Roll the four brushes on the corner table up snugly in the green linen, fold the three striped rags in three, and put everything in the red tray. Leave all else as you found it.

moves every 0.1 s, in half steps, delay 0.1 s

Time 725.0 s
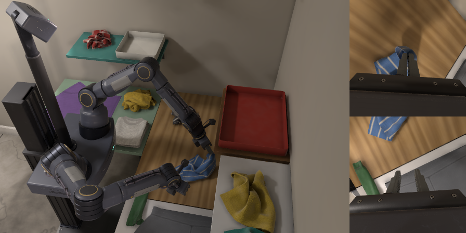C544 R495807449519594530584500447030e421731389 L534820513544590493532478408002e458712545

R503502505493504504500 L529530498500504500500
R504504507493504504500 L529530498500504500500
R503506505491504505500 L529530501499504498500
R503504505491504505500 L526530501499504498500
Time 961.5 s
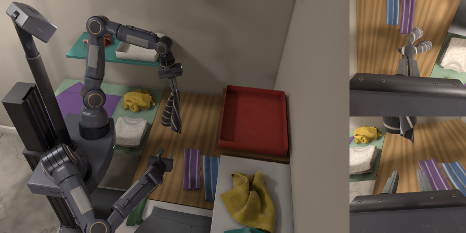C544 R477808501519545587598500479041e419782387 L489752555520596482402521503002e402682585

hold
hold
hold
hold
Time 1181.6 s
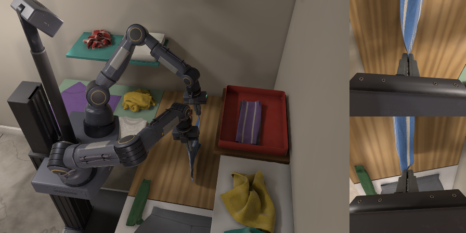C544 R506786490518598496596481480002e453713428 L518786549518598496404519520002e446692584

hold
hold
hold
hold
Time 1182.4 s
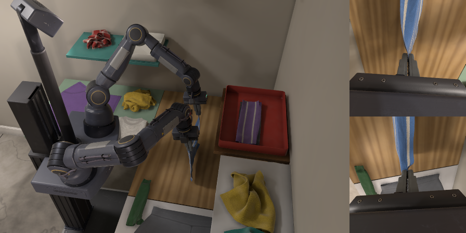C544 R506786490518598496596481480002e453713428 L518786549518598496404519520002e446692584

hold
hold
hold
hold
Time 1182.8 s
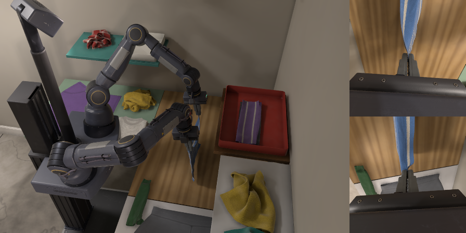C544 R506786490518598496596481480002e453713428 L518786549518598496404519520002e446692584

hold
hold
hold
hold
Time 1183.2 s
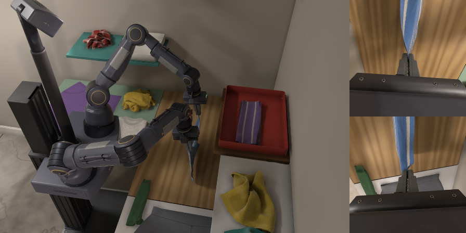C544 R506786490518598496596481480002e453713428 L518786549518598496404519520002e446692584

R499508498 L497508499
R501516497501500502500 L497516499
R501524497 L497524499501500502500
R499526498501500502500 L496524498501500502500
R491528501501500502500 L490526499501500502500
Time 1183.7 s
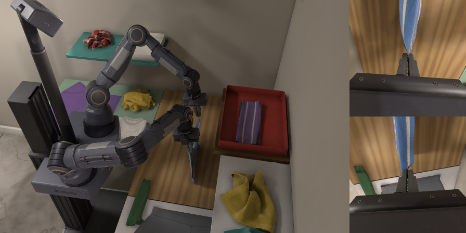C544 R507789490517598496596482480002e454715429 L518789549518598496404518520002e447694584

R483528503502500503500 L482528501500500504500
R474532504500500504500 L475532506500500504500
R470534504500500504500 L469534507500500504500
R466534506501500506500 L466534506501500506500
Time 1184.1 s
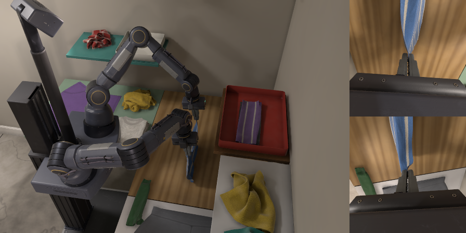C544 R504796491515599497597485480002e455717428 L515796549515599497403515520002e449695584

R464534506501500506500e507520496 L464534506501500506500
R464534506501500506500e508524493 L464534506501500506500
R462536507502500508500e507520496 L462536507502500508500
R462536507502500508500e506516499 L462536507502500508500
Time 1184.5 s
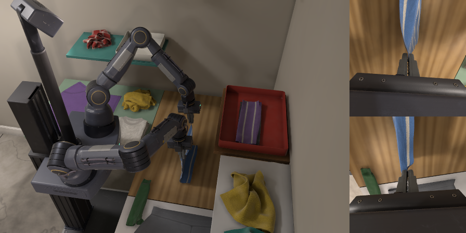C544 R497804492511599497597489480002e456721428 L508804551511599497403511521002e449697585

R460538508501500506500e507520500 L462536507501500506500
R460538508501500506500e507522500 L458538507501500506500
R462536507501500506500e505518501 L459536506501500506500
R459536506502500508500 L460536508502500508500
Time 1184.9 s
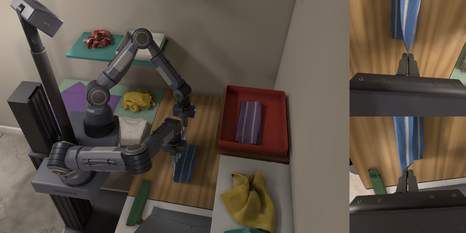C544 R489812494505600499598494480002e457725428 L500812552505600499402506521002e451698585

R456538508502500508500 L459538509502500508500
R456538508503500510500 L458538507503500510500
R458538507502500511500 L458536507503500510500
R461536505502500511500 L461534505502500511500
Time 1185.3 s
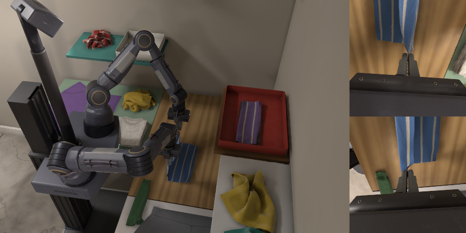C544 R480820496499600500598501480002e458728428 L492820554499600500402499521002e453701585

R468530505502500508500 L466530506501500509500e514522508
R474528504502500508500 L473528505502500508500e514524508
R479526504502500508500 L479524504501500506500e514522503
R482522501501500506500 L484520500501500506500
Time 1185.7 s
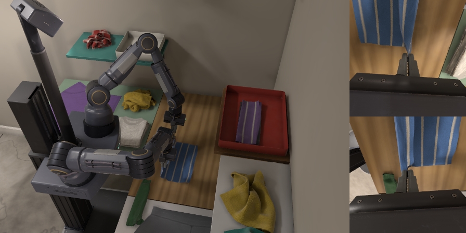C544 R474827497493600502598508480002e460733429 L485827556493600502402492521002e456705586

R488516500501500506500 L489516502501500506500
R493508500 L491510501
L496502500501500502500
hold
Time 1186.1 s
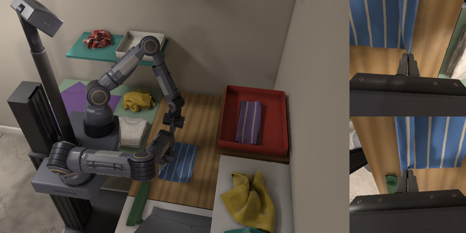C544 R471831498488599503597512480002e461736429 L483831556488599502403488521002e458708586

R497498499
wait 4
R496508500500500504500 L497508499500500504500
R495518499502500508500e503526498 L497518499502500508500
R498520497502500511500e503534493 L502520499503500510500
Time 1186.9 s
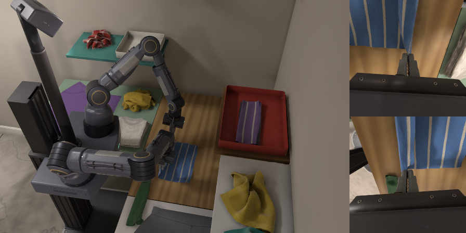C544 R471832498487599503597513480002e461737429 L483832556487599503403487521002e458709586

R504514495502500508500 L505514497502500508500
R507512496502500508500 L510510497501500509500
R510512494502500511500 L512510497502500511500
R513514494502500511500 L514514496503500512500
